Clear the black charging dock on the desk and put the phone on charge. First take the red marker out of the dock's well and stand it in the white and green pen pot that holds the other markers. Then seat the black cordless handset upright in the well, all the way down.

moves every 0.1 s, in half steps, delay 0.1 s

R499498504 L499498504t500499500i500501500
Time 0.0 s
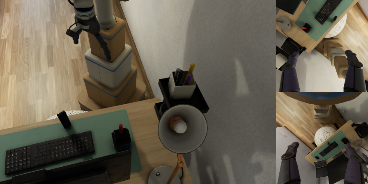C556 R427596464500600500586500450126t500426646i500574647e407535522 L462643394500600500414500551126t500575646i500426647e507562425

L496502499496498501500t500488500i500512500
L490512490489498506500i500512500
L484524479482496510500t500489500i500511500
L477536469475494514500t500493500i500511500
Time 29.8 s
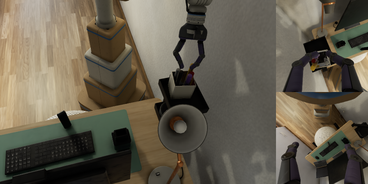C556 R426595464500600500586500450126t500426646i500574647e407535522 L547644376497587451400500507020t500519646i500482646e506556428

L413518443494494500500
L413524443494494500500
L410528443494494500500
L412530445494494500500e452540501
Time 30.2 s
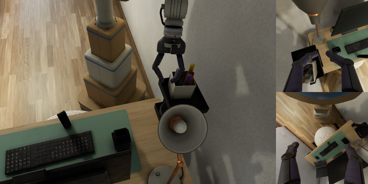C556 R427595464500600500586500450126t500426646i500574647e407535522 L529648363499586449400500502020t500519646i500482646e491563429

L413532443494494500500e462540499
L414530444494494500500
L413530443494496500500
L413530443494496500500
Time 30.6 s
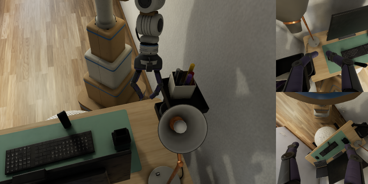C556 R427595464500600500586500450126t500426646i500574647e407535522 L510655350501584446400500498020t500519646i500482646e482571429

L416530446494494500500
L420528447494494500500
L434520456494496500500
L453514468
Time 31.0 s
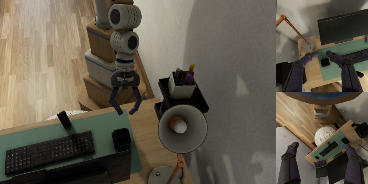C556 R427595464500600500586500450126t500426646i500574647e407535522 L493662338503583444400500495020t500519646i500482646e478581428

L476506485497498500500
hold
L499496504
hold
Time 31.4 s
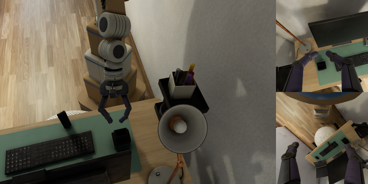C556 R427595464500600500586500450126t500426646i500574647e407535522 L487665333504582443400500493020t500519646i500482646e479586426

hold
Le499516499
Le490534502
Le487548502
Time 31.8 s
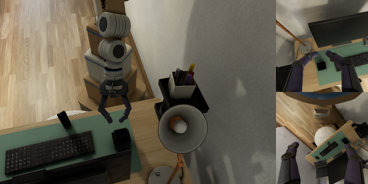C556 R427595464500600500586500450126t500426646i500574647e407535522 L487665333504582443400500493020t500519646i500482646e478586426

Le492550500
Le497546497
Le504546496
Le506544497
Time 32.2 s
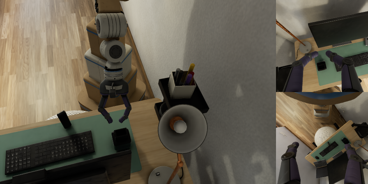C556 R427596464500600500586500450126t500426646i500574647e407535522 L486665333504582443400500493020t500519646i500482646e476595427

Le508546497
Le510546498
Le516542496
Le517538494
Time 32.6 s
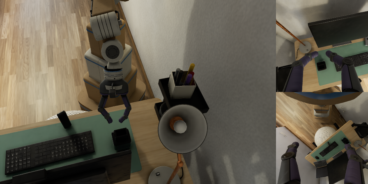C556 R427595464500600500586500450126t500426646i500574647e407535522 L486665333504582443400500493020t500519646i500482646e476605428

Le518538496
Le518534496
Le520536497
Le523538497
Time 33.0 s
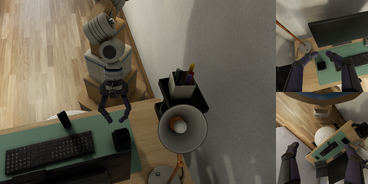C556 R427595464500600500586500450126t500426646i500574647e407535522 L486665333504582443400500493020t500519646i500482646e478613427

Le525538497
L500494503e527536498
Le530536498
Le531536500
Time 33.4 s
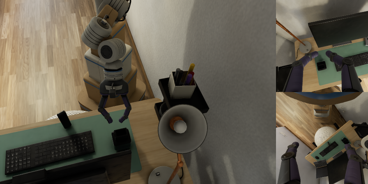C556 R427595464500600500586500450126t500426646i500574647e407535522 L486665333504582443400500493020t500519646i500482646e483621427

Le533536501
L500496506
hold
hold
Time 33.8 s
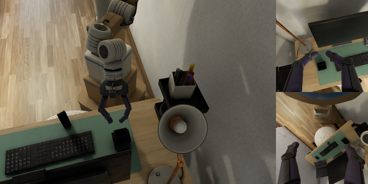C556 R427595464500600500586500450126t500426646i500574647e407535522 L487665333504582443400500493020t500519646i500482646e488628427

hold
R499504504e504510496 L499502504e499502499
R499516504e506524494 L499514504e496510499
R500532506e507540493 L500528506e491522497
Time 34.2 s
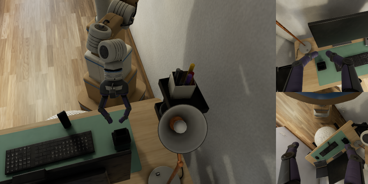C556 R427596464500600500586500450126t500426646i500574647e407535522 L486666333504582443400500493020t500519646i500482646e488628428

R500544506e504550490 L501540504e491530497
R499554504e497552489 L500550503e493536499
R499550504e496550490 L499546504e494536500
R497546506e500548492 L499542507e494536500
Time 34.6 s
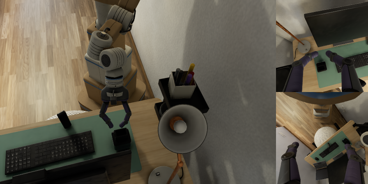C556 R427606464500600500586500450126t500426646i500574647e407544520 L487676333503582443400500493020t500519646i500482646e487635428

R499540507e504546493 L500538506e496534499
R500542506e504548493 L501538504e497534497
R500540506e504546496 L501536504e497534497
R499540504e504546496 L500538506e497534497
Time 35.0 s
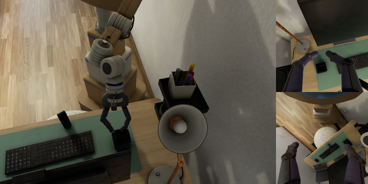C556 R427615464500600500586500450126t500426646i500574647e406553520 L487685333504582443400500493020t500519646i500482646e486643428

R499542504e503548494 L499540504e496534499
R499540504e506546494 L499536504e496532496
R500540506e504546496 L499536504e497534497
R499540507e504546496 L500538506e497534497
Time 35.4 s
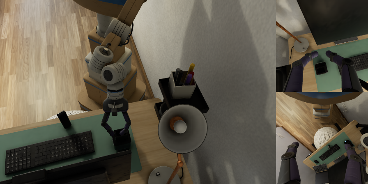C556 R427624464500600500586500450126t500426646i500574647e406562519 L486693333503582443400500493020t500519646i500482646e485651428

R497536506e508546497 L500534506e494530497
R499526504e516544501 L500522506e494522494
Re514526500 L500508503e497508494
R500502506 L501498504e499496496
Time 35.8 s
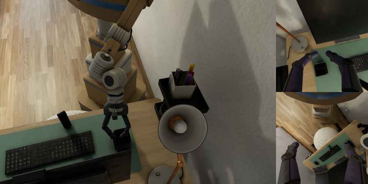C556 R427631464500600500586500450126t500426646i500574647e408571520 L486700333503582443400500493020t500519646i500482646e484658427

hold
hold
hold
hold
Le513512498
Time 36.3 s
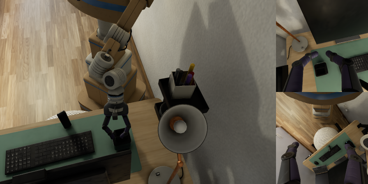C556 R427631464500600500586500450126t500426646i500574647e408572520 L487700333504582443400500493020t500519646i500482646e483657427

Le525528500
L501498504e534536500
Le537534500
L499496504e541536501
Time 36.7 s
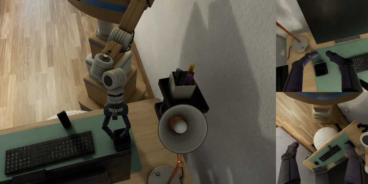C556 R427631464500600500586500450126t500426646i500574647e408572520 L487700333504582443400500493020t500519646i500482646e487662427

Le542534502
Le542530502
R499498504 Le540524502
Le537520502
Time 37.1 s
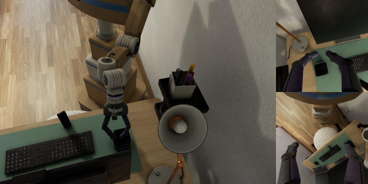C556 R427631464500600500586500450126t500426646i500574647e408572520 L486700333504582443400500493020t500519646i500482646e496669427

Le533516501
Le528512500
L496498507499502501500t500509500i500491501e523510503
L479504519500510500500t500519500i500481501e509514508
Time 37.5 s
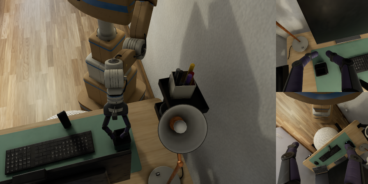C556 R427631464500600500586500450126t500426646i500574647e408572520 L487700333504582443400500493020t500519646i500482646e503673428

L461512532503518500500t500517500i500483500
L438522546504526501500
L427528555506530500500
L420530559506534500500i500498500
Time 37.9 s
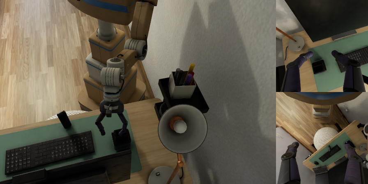C556 R427631464500600500586500450126t500426646i500574647e408572520 L479703339498583444400500504054t500536646i500465647e503677431

L419530560506536500500
L417532562506536500500
L416532563506536497500
L416532563506536497500
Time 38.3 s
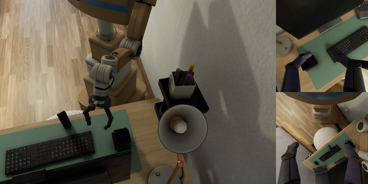C556 R427631464500600500586500450126t500426646i500574647e408572520 L462710351486585450404500528057t500537646i500464647e498684438

L416532563506536497500
L416532560504536499500
L416532560504536499500
L416532560506536497500
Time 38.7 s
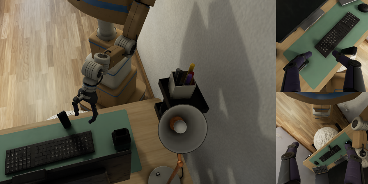C556 R427631464500600500586500450126t500426646i500574647e409572520 L445717363476587457414501551057t500537646i500464647e491687445

L417530562506536497500e469494515
L420528559504534499500
L429526553504530499500
L445520542503524497500
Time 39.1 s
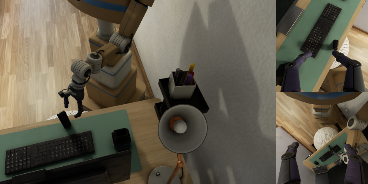C556 R427631464500600500586500450126t500426646i500574647e409572520 L428725375468589468430501571057t500537646i500464647e485686449

L462512530501518499500
L482504516
hold
hold
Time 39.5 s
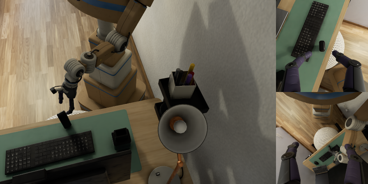C556 R427631464500600500586500450126t500426646i500574647e409572520 L419728381466590473439500579057t500537646i500464647e481685450

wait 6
L500498503
hold
hold
L496514499t500497500i500502500
L489534492500502500500t500495500i500505500
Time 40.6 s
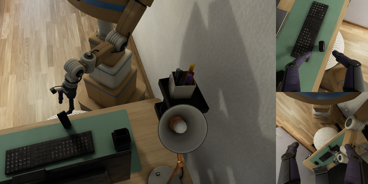C556 R427631464500600500586500450126t500426646i500574647e409572520 L419728381465590473439500579057t500537646i500464647e481685450

L484546487t500495500
L483546486t500494500i500505500
L486542489t500494500i500505500
L489536492t500494500i500505500
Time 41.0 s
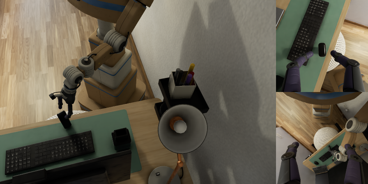C556 R427631464500600500586500450126t500426646i500574647e409572520 L416737378465590474440500580047t500532646i500468647e480681447

L491520497t500494500i500505500
Lt500494500i500505500
Lt500494500i500505500
L501496504500502500500t500494500i500505500
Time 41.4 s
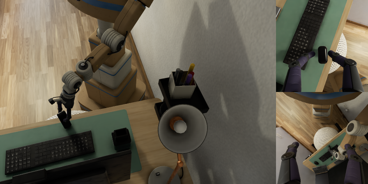C556 R427631464500600500586500450126t500426646i500574647e409572520 L414743377465590474440500580034t500524646i500474647e478677444

Lt500494500i500505500
Lt500494500i500505500
Lt500494500i500505500
Lt500499499i500501499
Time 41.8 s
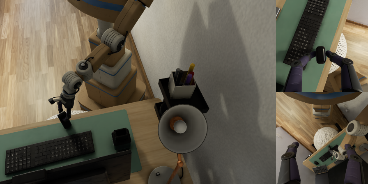C556 R427631464500600500586500450126t500426646i500574647e409572520 L414743377465590474441500580022t500517646i500479647e478677444

Lt500490495i500516494
Lt500481490i500530486
Lt500474486i500538479
L501494504i500537480
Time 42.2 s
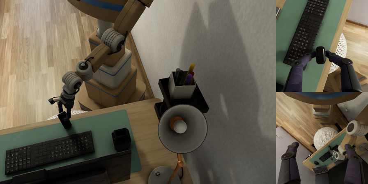C556 R427631464500600500586500450126t500426646i500574647e409572520 L414743377465590474441500580018t500515645i500481646e478677444

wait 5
L501494504
hold
hold
hold
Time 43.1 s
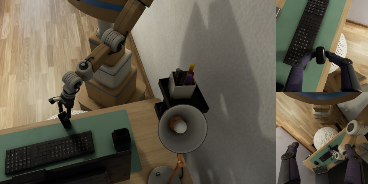C556 R427631464500600500586500450126t500426646i500574647e409572520 L415743377465590474441500580017t500514645i500481646e478677444

L501470504
L506446503
L528428497500504500500
L556422488500506500500
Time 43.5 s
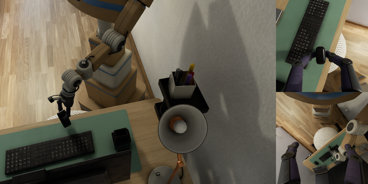C556 R427631464500600500586500450126t500426646i500574647e409572520 L415738377465590474441500580017t500514645i500481646e478679445

L580426478499508499500
L593434473499510499500
L599440473500512500500
L599440473500512500500
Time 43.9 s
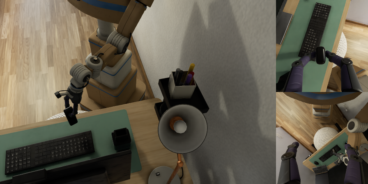C556 R427631464500600500586500450126t500426646i500574647e409572520 L429724373464590475445501583017t500514645i500481646e483683446

L599440473501512499500
L599442473501514499500
L603446472500514500500
L604458470499516499500
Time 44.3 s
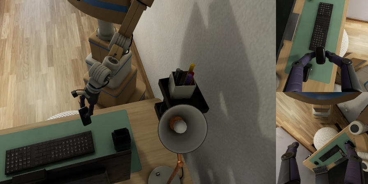C556 R427631464500600500586500450126t500426646i500574647e408572520 L449712367461590479452500588017t500514645i500481646e485681442

L607472470500518497500
L609484469501518499500
L606494469500518500500
L600498472500518500500
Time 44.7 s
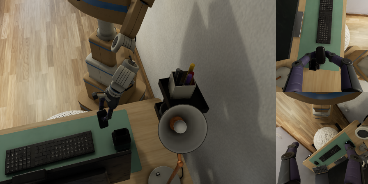C556 R427631464500600500586500450126t500426646i500574647e408572520 L471707360459590484463500593016t500514645i500481646e491675434

L579500479499516499500
L558498487499510499500
L530496495499506499500
hold
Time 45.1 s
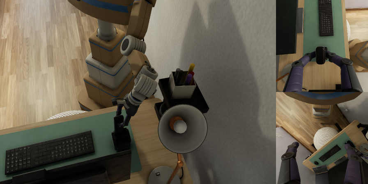C556 R427631464500600500586500450126t500426646i500574647e408572520 L488708355457590488474500596016t500514645i500481646e502670426

L499496504
hold
hold
hold
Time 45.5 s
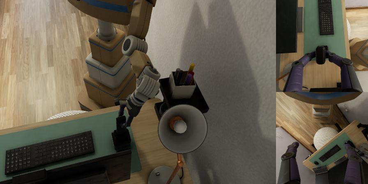C556 R427631464500600500586500450126t500426646i500574647e408572520 L489708354458590488475501597016t500514645i500481646e503669426

hold
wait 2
L497496503
hold
hold
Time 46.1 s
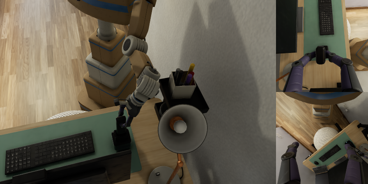C556 R427631464500600500586500450126t500426646i500574647e408572520 L489708354458590488475501597016t500514645i500481646e503670426

hold
L497496506
L496498507499500499500
L497500509497502497500
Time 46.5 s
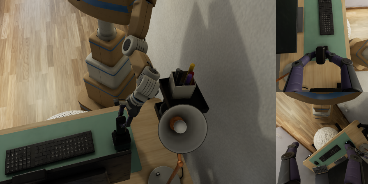C556 R427631464500600500586500450126t500426646i500574647e408572520 L489708354458590488475501597016t500514645i500481646e503670426

L497502509497502497500
L499504507497500497500
L499504504
L499506504
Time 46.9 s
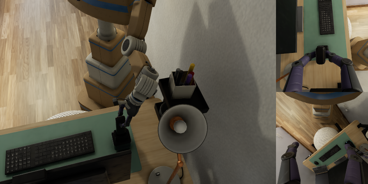C556 R427631464500600500586500450126t500426646i500574647e408572520 L489710355459590487475503597016t500514645i500481646e502671427

L499508504
L499508504
L499506504
L500506506t500476488i500537479
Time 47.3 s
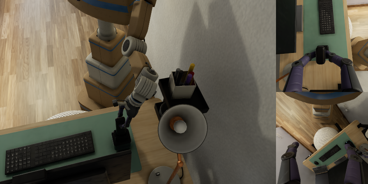C556 R427631464500600500586500450126t500426646i500574647e408572520 L488712355459590487475503597016t500514645i500481646e502672428

L501508504
L500508503e514496494
L499508504
L499506504
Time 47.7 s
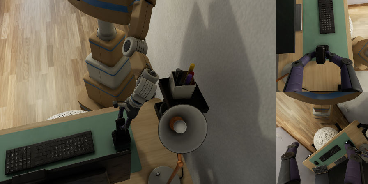C556 R427631464500600500586500450126t500426646i500574647e408572520 L489715355460590487475503597016t500514645i500481646e503673428

L499506504
L499506504
L499508504
L499508504
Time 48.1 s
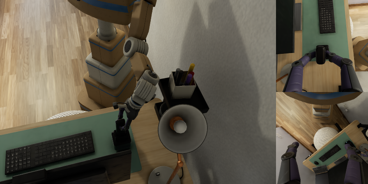C556 R427631464500600500586500450126t500426646i500574647e408572520 L488717355459590487475503597016t500514645i500481646e504673428

L501506504
L500506506
L499508504
L499508504
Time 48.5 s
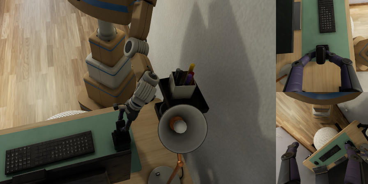C556 R427631464500600500586500450126t500426646i500574647e408572520 L488719355459590487475503597016t500514645i500481646e504674428

L500508503
L501506504
L499506504
L499506504
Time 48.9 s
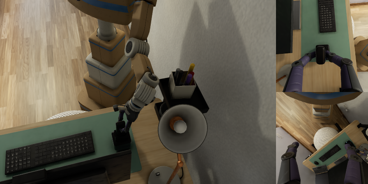C556 R427631464500600500586500450126t500426646i500574647e408572520 L489721355459590487475503597016t500514645i500481646e505675429

L501494504
hold
hold
L499496504
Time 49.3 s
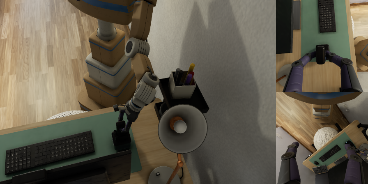C556 R427631464500600500586500450126t500426646i500574647e408572520 L489721355459590487475503597016t500514645i500482646e505675429

L497496506
hold
Lt500485494i500524490
Lt500497499i500505499
Lt500502500i500498500
Lt500504500i500497500
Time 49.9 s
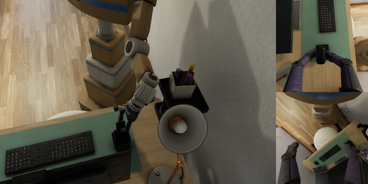C556 R427631464500600500586500450126t500426646i500574647e408572520 L489721355459590487475503597018t500515646i500481646e505675429

Lt500510500i500493500
Lt500513500i500491500
L499496504t500509500i500493500
Li500498500
